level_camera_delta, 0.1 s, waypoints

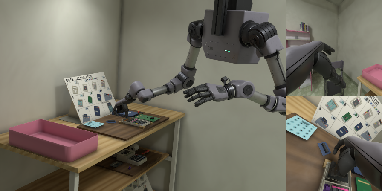R -98 601 2086, 0 100 -2, -79 2 61, 13, tips 15 26 109, 23 66 110, 5 44 73, -11 40 65, -27 38 58. L 222 308 1393, -80 59 14, 50 52 69, 96, tips 15 12 123, 26 -105 124, 5 -106 125, -16 -106 122, -40 -102 103. Base. Camera 1433, 1 21 98, 100 -7 0

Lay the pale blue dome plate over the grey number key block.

R430497469500500500501t500499500i500499500m500500501r500500502l500500501 L500500500500501499500 B500500500
